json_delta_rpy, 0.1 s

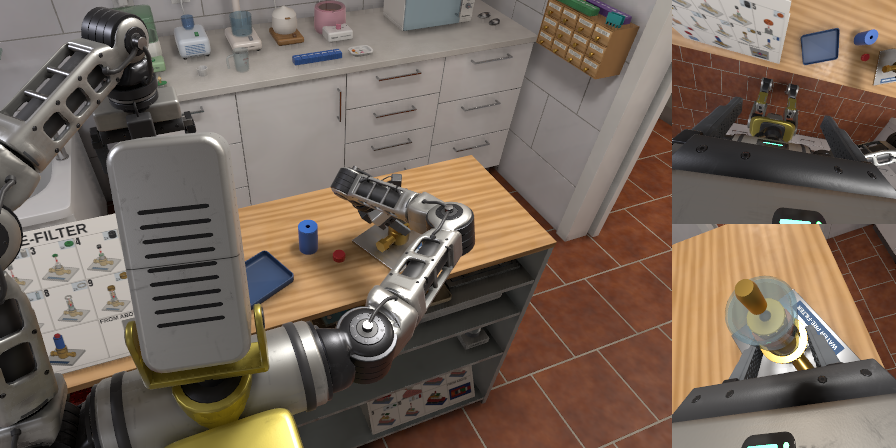R 474 -506 75, -4 -68 -73, -100 6 1, 58. L 341 13 464, 0 0 -100, 0 -100 0, 110. Base. Camera -331 -29 931, 68 -26 -68, -35 -94 1

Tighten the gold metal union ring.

{"right": {"position": {"x": 0.1, "y": -0.3, "z": -0.1}, "grip": 0.44}}
